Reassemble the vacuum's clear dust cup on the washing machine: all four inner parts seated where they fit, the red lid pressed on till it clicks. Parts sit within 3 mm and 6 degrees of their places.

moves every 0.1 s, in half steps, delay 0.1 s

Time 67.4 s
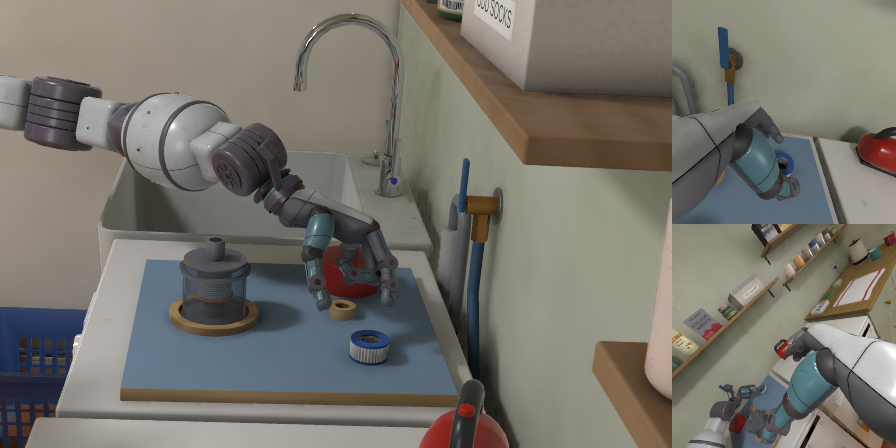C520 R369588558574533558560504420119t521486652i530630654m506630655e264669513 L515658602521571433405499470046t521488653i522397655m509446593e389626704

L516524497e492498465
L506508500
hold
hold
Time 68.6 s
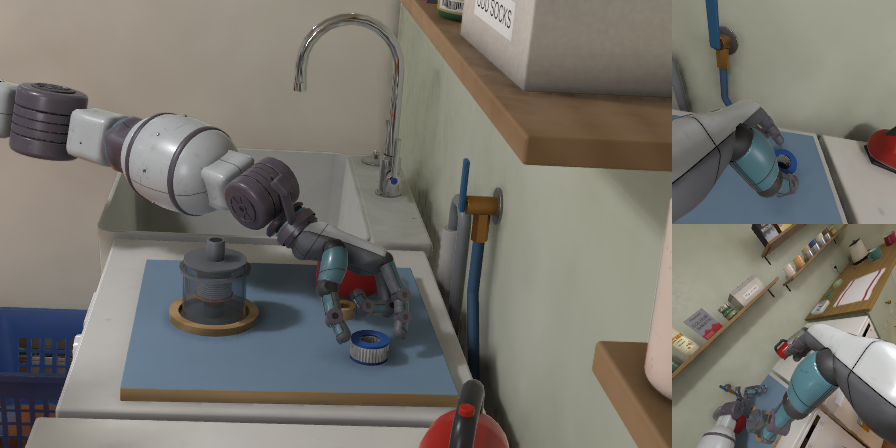C520 R368588559574533558561504420119t521486652i530630654m506630655e264669513 L519668600522571433405500469038t521481653i522400655m509446593e387628693

L502510502t500497500i500505500
L500504500t500497500i500505500
Lt500496500i500506500
Lt500496500i500506500
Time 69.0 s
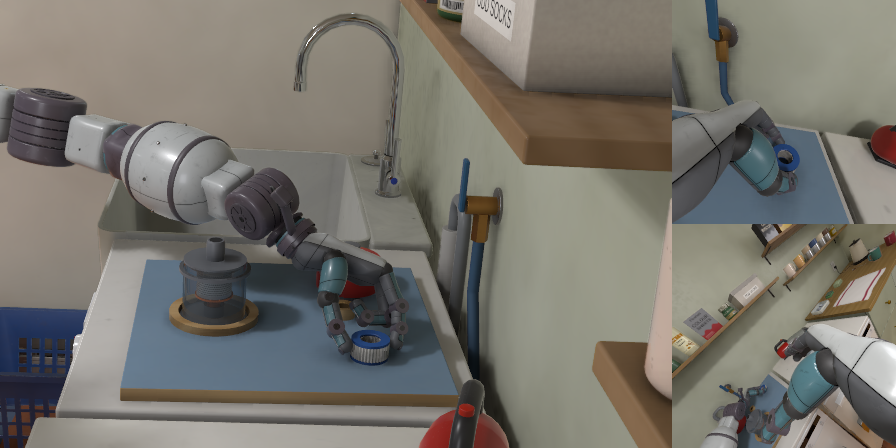C520 R368588559574533558561504420119t521486652i530630654m506630655e264669513 L519671600522571433405500469032t521478653i522406655m509446593e386629693

Lt501500500i500502500
Lt501496499i501505499m500500499
Lt500491498i501509498m500501496
L500498500t500488498i501511498
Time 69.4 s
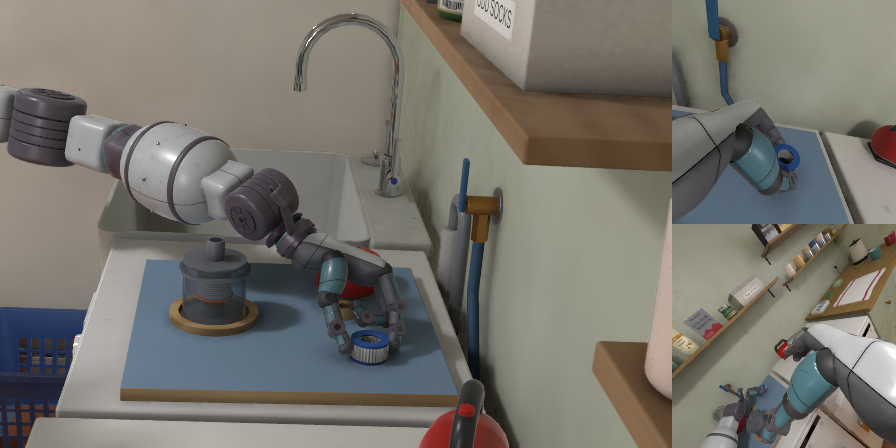C520 R368588559574533558561504421119t521486652i530630654m506630655e264669513 L519671600522571433405500469030t522477653i522409655m509446593e386629693

L498482500m500500496
L496460502t501488498i502512498m500500496
L483434507m500500496
L467420514500498500500m500500496e520460586
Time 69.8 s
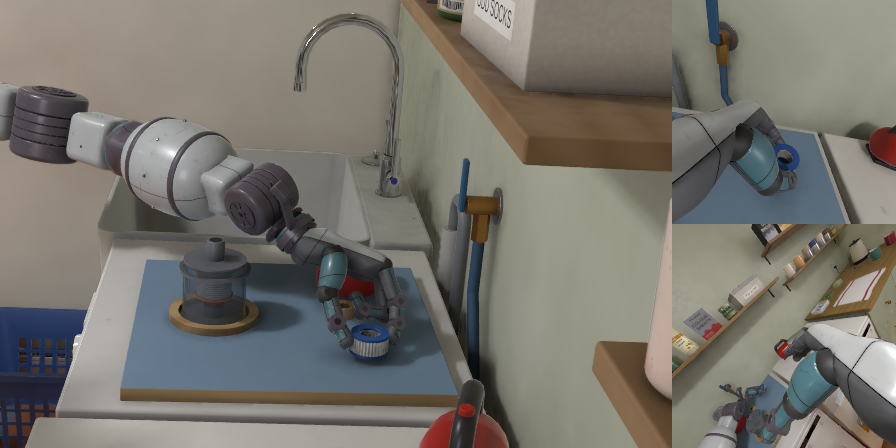C520 R368588558574533558561504421119t521486652i530630654m506630655e264669513 L519668600522571433405500469028t521476653i522410655m509446587e387628695

L444418524
L428426531500496502500t501489499i501512498m500500496
L417438536500494502500
L411448536500494502500m500500497e504472605
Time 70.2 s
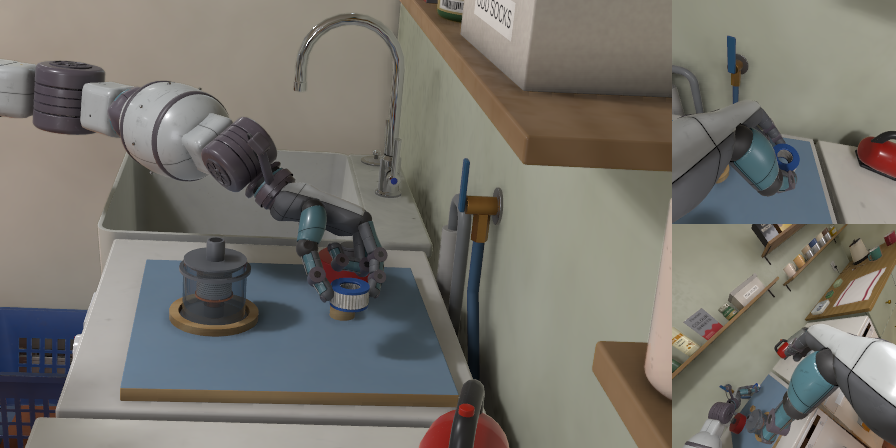C520 R368588559574533558561504421119t521486652i530630654m506630655e264669513 L509652604524571433406500466027t521476653i522410655m509446583e391620715

L405458537500496502500m500499498e499472602
L403462539500496502500e495472594
L403466541502494502500m500498498e492478584
L401470541502494502500e491482574
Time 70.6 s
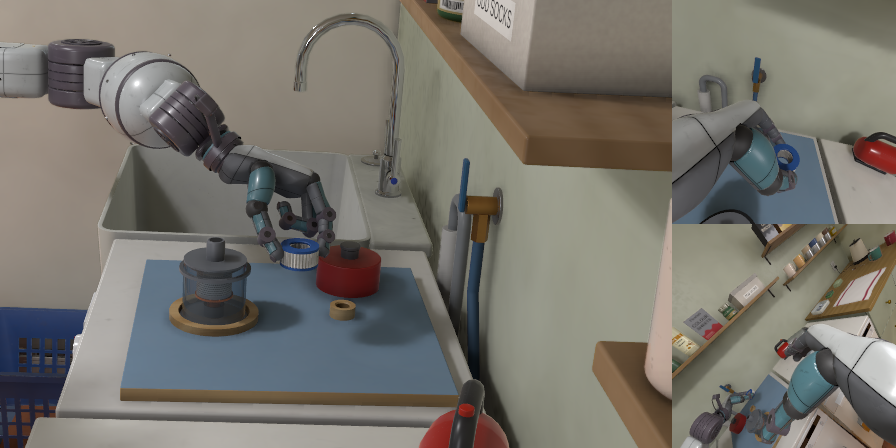C520 R368588559574533558561504421119t521486652i530630654m506630655e264669513 L491642612528570434408501462028t521476653i522410655m509445580e391615736

L401474539502494502500e489484567
L403482537500494502500e487486563
L419498532500496502500e491496547
L442512524502496502500e491504537
